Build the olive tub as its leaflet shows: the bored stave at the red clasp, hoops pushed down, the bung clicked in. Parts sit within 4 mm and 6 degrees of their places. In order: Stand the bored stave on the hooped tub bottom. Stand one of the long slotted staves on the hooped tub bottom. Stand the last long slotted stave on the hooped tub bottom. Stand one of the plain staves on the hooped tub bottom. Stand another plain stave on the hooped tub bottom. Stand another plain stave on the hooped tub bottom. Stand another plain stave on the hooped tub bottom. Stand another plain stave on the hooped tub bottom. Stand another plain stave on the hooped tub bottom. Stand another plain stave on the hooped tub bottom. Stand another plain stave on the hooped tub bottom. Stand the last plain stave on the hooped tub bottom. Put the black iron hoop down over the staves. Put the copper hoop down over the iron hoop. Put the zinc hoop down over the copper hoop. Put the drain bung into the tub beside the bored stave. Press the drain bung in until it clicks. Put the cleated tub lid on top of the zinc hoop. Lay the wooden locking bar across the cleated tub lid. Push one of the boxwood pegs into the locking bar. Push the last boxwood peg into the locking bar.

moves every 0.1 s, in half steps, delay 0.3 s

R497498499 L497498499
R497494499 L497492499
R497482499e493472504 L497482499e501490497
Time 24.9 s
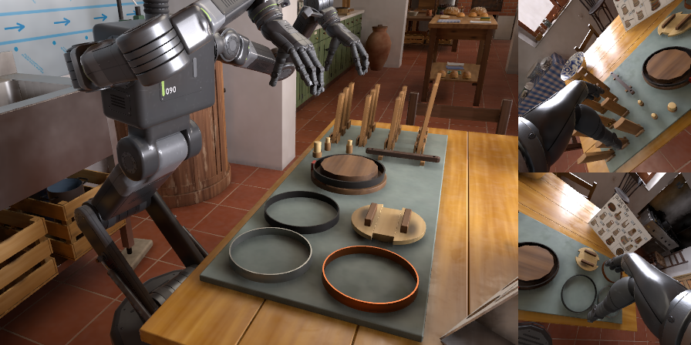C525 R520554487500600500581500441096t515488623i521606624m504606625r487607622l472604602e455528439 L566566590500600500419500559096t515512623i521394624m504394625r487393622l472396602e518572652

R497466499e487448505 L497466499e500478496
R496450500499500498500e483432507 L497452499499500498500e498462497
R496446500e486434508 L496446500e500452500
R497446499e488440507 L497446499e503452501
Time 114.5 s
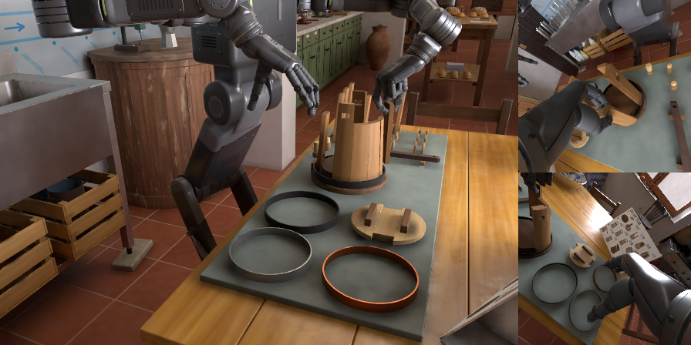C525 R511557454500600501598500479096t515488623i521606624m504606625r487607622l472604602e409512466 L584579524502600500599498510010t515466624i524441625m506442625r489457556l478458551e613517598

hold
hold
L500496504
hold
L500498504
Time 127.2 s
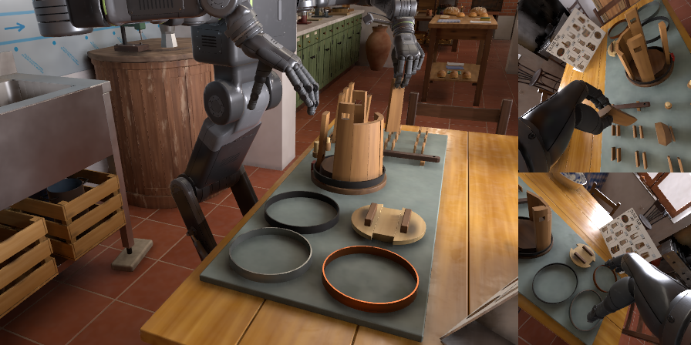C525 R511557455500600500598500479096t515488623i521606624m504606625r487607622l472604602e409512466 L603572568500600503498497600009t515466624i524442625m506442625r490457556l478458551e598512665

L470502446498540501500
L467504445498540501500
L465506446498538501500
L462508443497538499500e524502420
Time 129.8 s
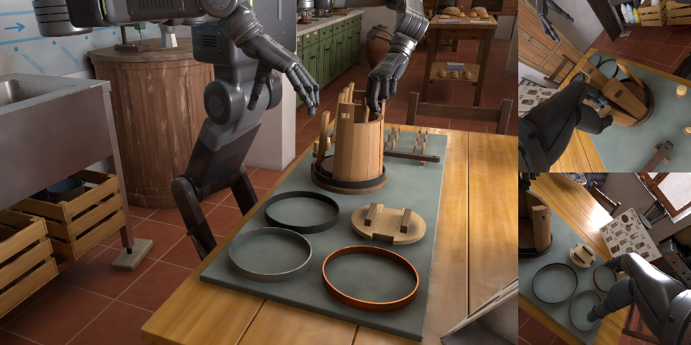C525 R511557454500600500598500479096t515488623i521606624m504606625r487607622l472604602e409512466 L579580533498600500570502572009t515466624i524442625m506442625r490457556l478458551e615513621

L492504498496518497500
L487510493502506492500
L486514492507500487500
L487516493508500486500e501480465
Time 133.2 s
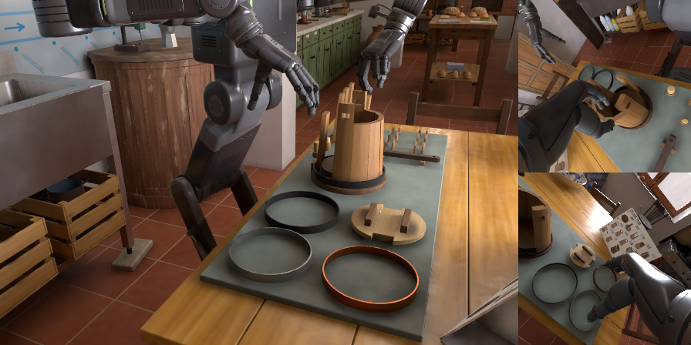C525 R511557454500600501598500479096t515488623i521606624m504606625r487607622l472604602e409512466 L575564531505600501583495556030t515475624i524431625m506431625r491460566l478461560e615505615

hold
B498498502
B492491509
B484480519
B476469529
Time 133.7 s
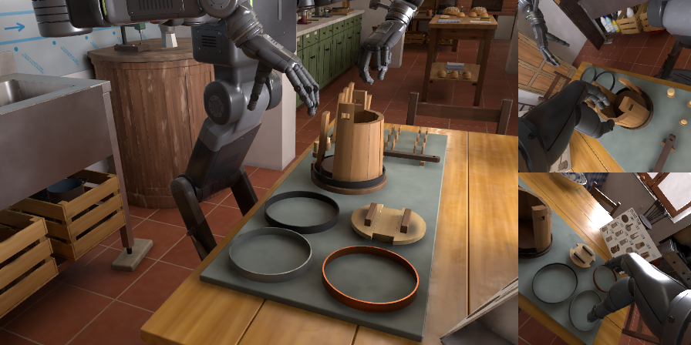C525 R511557454500600501598500479096t515488623i521606624m504606625r487607622l472604602e409512466 L575560531505600501583495556030t515475624i524431625m506431625r491460566l478461560e615503615

B469460536
B464454542
B461450545
B460447548
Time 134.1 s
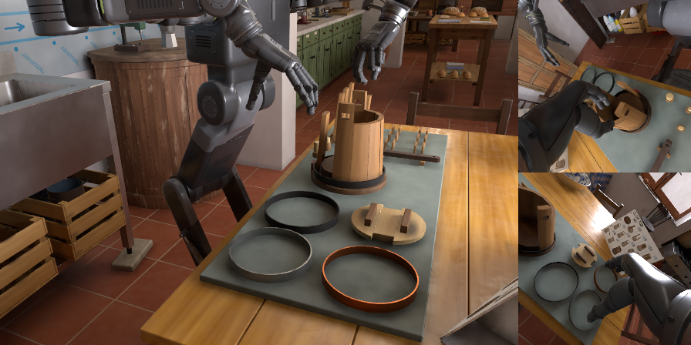C525 R509557454500600500599500484096t515488623i521606624m504606625r487607622l472604602e405512461 L569560534504600502580495560030t515475624i524431625m506431625r491460566l478461560e603503619

B462449546
B465453544
B469460537
B475468529
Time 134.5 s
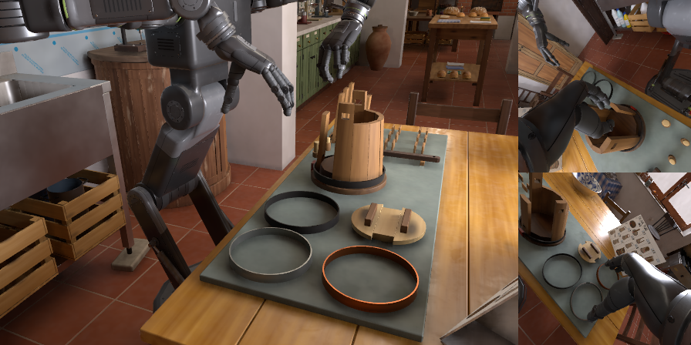C525 R498557452500600500600500494096t515488623i521606624m504606625r487607622l472604602e396512445 L550560537505600502573495568030t515475624i524431625m506431625r491460566l478461560e572503627

B482478520
B491489511
hold
hold
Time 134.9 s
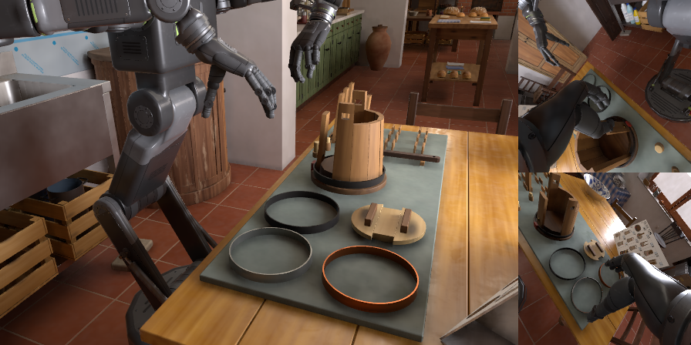C525 R489557447500600501600500507096t515488623i521606624m504606625r487607622l472604602e390512430 L529560539505600503564494577030t515475624i524431625m506431625r491460566l478461560e544503631

hold
hold
hold
hold
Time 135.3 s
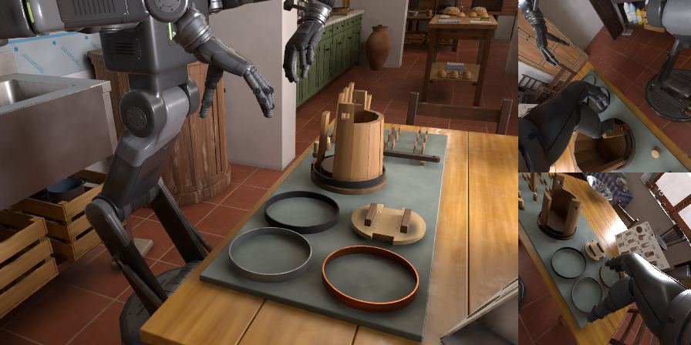C525 R489557448500600500600500509096t515488623i521606624m504606625r487607622l472604602e389512428 L527560540504600503562495578030t515475624i524431625m506431625r491460566l478461560e539504632

hold
hold
hold
L509500509500494500500
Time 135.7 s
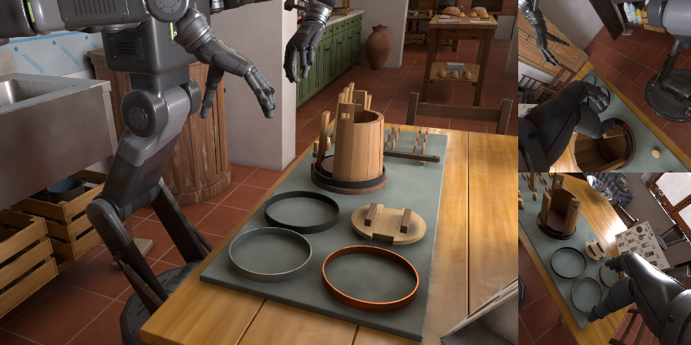C525 R489557447500600501600500509096t515488623i521606624m504606625r487607622l472604602e389512428 L527560539505600503562495578030t515475624i524431625m506431625r491460566l478461560e540503631

L514500513500486500500
L525502520500476500500
L533502527500468500500
L542504534500464500500
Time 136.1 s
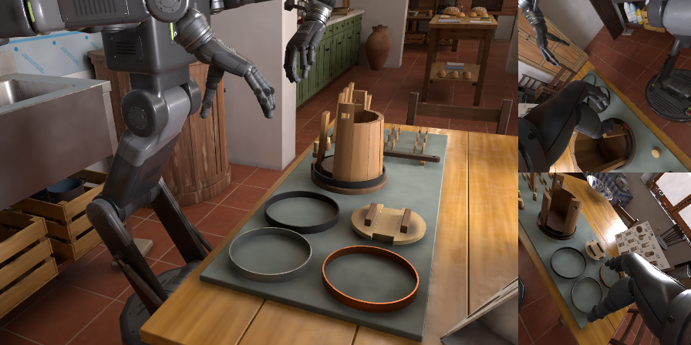C525 R489557447500600501600500509096t515488623i521606624m504606625r487607622l472604602e389512428 L527560539505600503562495578030t515475624i524431625m506431625r491460566l478461560e540503632

L545506535500462500500
L545506535500462500500
L545504535500462500500e480494538
L545504535500464500500
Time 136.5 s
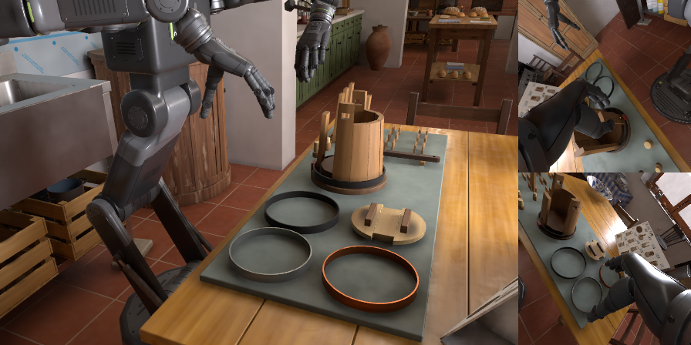C525 R489557447500600501600500509096t515488623i521606624m504606625r487607622l472604602e389512428 L533561543504600504546495588030t515475624i524431625m506431625r491460566l478461560e537504639

L545506535500462500500
L545508535500462500500
L545506535500462500500
L545504535502462499500
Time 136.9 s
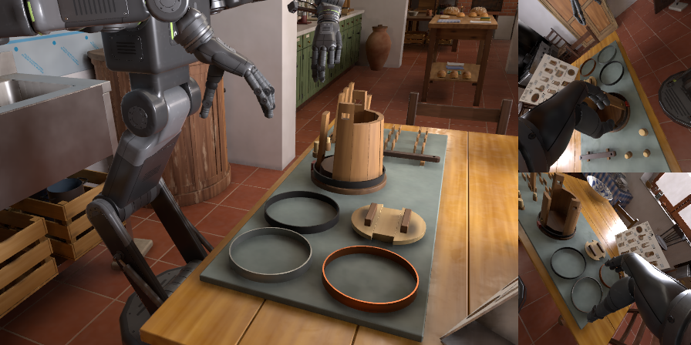C525 R489557447500600501600500509096t515488623i521606624m504606625r487607622l472604602e389512428 L544562551502600505518495598030t515475624i524431625m506431625r491460566l478461560e533503647

L545504535502462499500
L545506535500464500500
L545508535500462500500e486496519
L545508535500462500500
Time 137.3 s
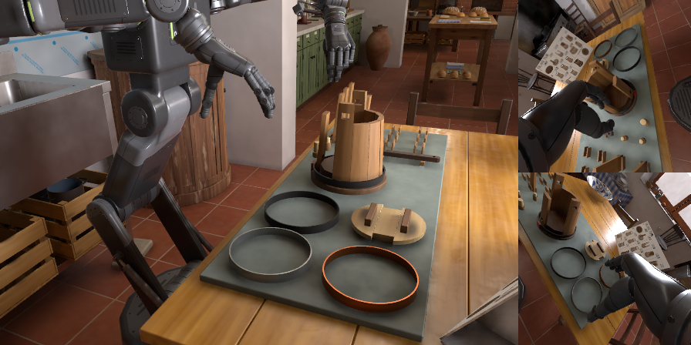C525 R489557447500600501600500509096t515488623i521606624m504606625r487607622l472604602e389512428 L553564559500600506490494599030t515475624i524431625m506431625r491460566l478461560e529504653

L542506534500462500500
L542508534502464499500
L543508536502462499500
L542508534501462502500
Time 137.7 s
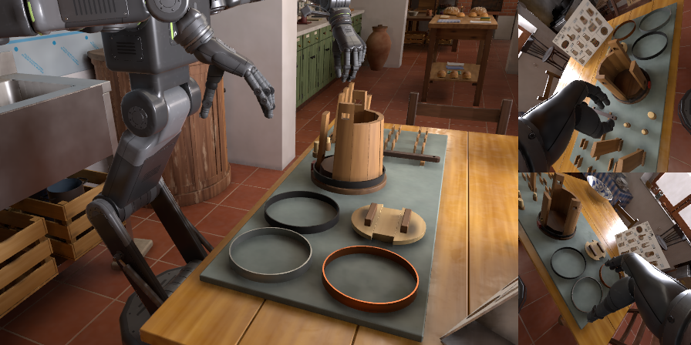C525 R489557447500600500600500509096t515488623i521606624m504606625r487607622l472604602e389512428 L562565566498600505464494593030t515475624i524431625m506431625r491460566l478461560e526504657

L542510534500464500500
L544512533500464500500
L542514534500462500500
L541518532502462499500
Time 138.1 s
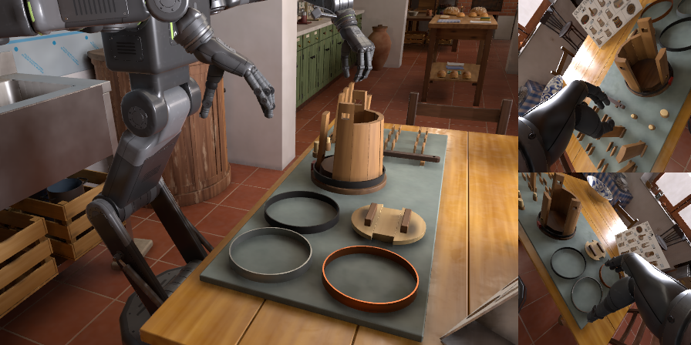C525 R489557447500600500600500509096t515488623i521606624m504606625r487607622l472604602e389512428 L571567573496600505440494580030t515475624i524431625m506431625r491460566l478461560e525505659

L539522533502462499500e503496496
L538532531500464500500e507502492
L535540526500468500500
L521548518500478500500
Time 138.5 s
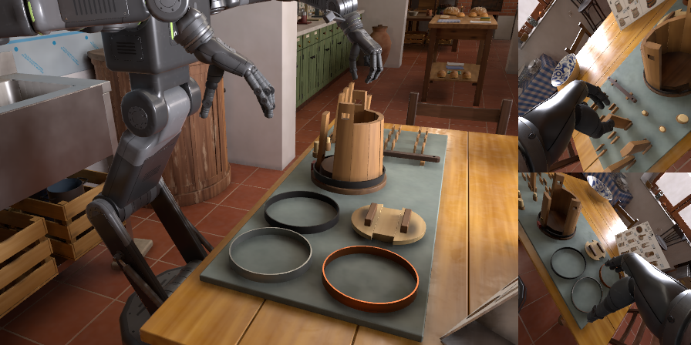C525 R489557447500600500600500509096t515488623i521606624m504606625r487607622l472604602e389512428 L579571580495600504421493561030t515475624i524431625m506431625r491460566l478461560e524506660

L508546507
L501528502
L498510501502500499500
hold
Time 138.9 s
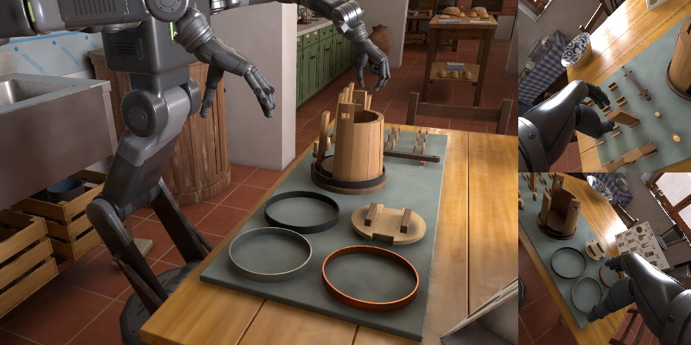C525 R489557447500600500600500509096t515488623i521606624m504606625r487607622l472604602e389512428 L586579585493600502410493542030t515475624i524431625m506431625r491460566l478461560e526507658

hold
hold
hold
L499498498
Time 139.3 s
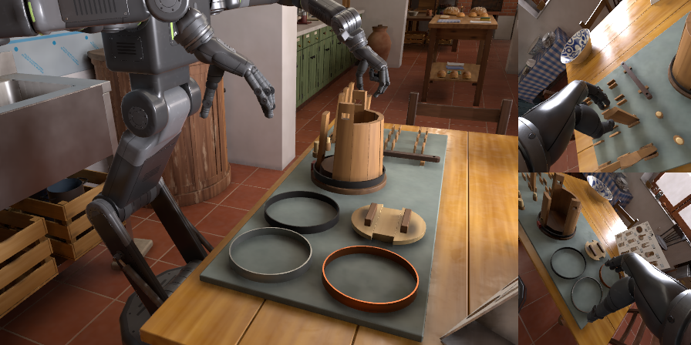C525 R489557447500600500600500509096t515488623i521606624m504606625r487607622l472604602e389512428 L586583585494600503409493541030t515475624i524431625m506431625r491460566l478461560e527509657

hold
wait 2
L497510499t500496500i500505500m500505500
L497524499t500490500i500511500m500511500
L496530500t500489500i500511500m500511500
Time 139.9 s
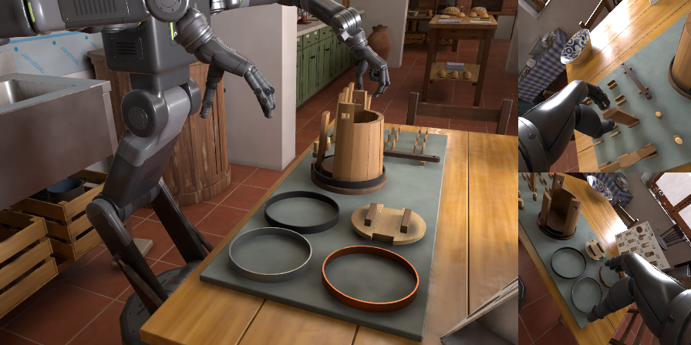C525 R489557447500600500600500509096t515488623i521606624m504606625r487607622l472604602e389512428 L586583585494600503409493541030t515475624i524431625m506431625r491460566l478461560e527509657

L497528502t500499500i500501500m500501500
L498518501t500494499i499503499m500503499r499500499l501499499
Lt501489496i499505498m500505497r500500497l501499497
Lt501486496i499508498m499508497r500500497
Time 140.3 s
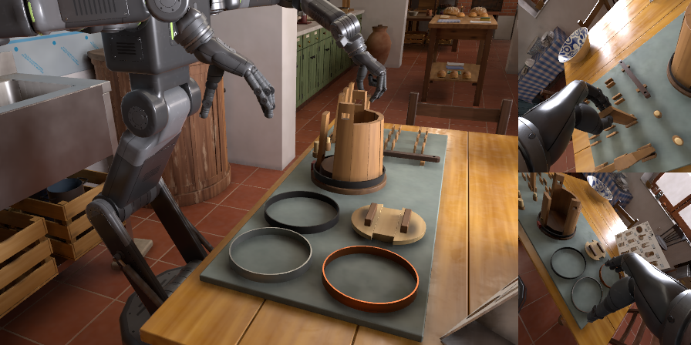C525 R489557447500600500600500509096t515488623i521606624m504606625r487607622l472604602e389512428 L586587585494600503409493541012t515467624i524440626m506440626r491460566l478461560e527510657

Lr500500497
Lr500500497l501500498
Lr500500497l500500498
L498494501r500500497l500500498
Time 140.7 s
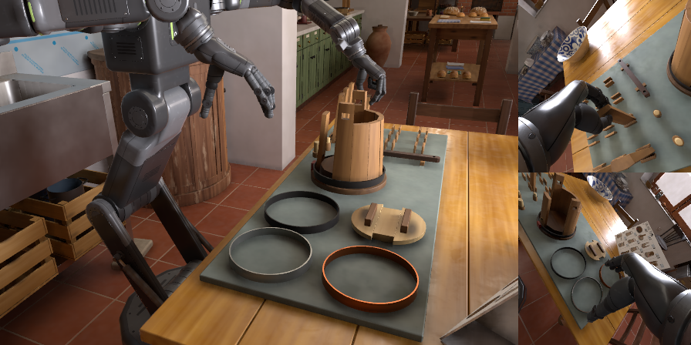C525 R489557447500600500600500509096t515488623i521606624m504606625r487607622l472604602e389512428 L586589585494600503409493541010t515465623i524440625m507440625r490460564l479460557e528511656

L498480501r500500497l500500498
L500462500
L499448498498498501500m500505498r500499498l500499498e494476506
L490444494500496500500e494474506
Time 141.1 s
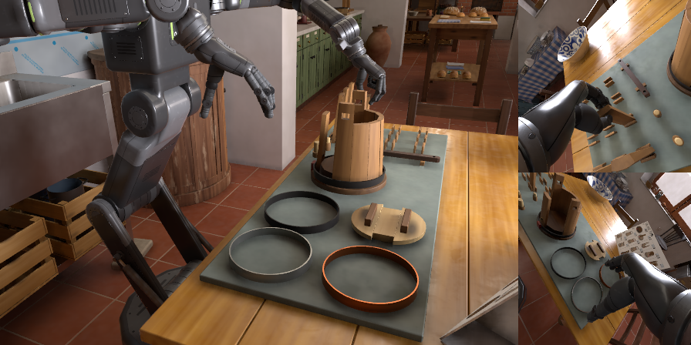C525 R489557447500600500600500509096t515488623i521606624m504606625r487607622l472604602e389512428 L586589585494600503409493541010t515466624i524441625m506441625r490460560l479460555e527511656

L468442475500488500500e498482501
L444448453499482498500r499499499l500499498e505486493
L427460438499476498500e518482474
L418472431501472497500
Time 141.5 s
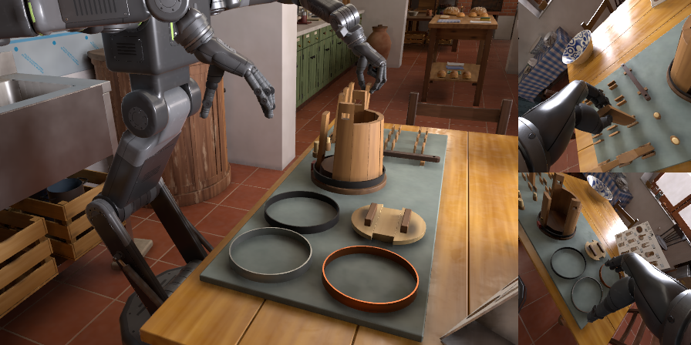C525 R489557447500600500600500509096t515488623i521606624m504606625r487607622l472604602e389512428 L584579584494600503408493539010t515465624i524441625m506441625r491459558l479459552e526507658

L414482429502470499500r500499499
L414488429500468500500
L414492429500468500500
L414494427500468500500e544486391
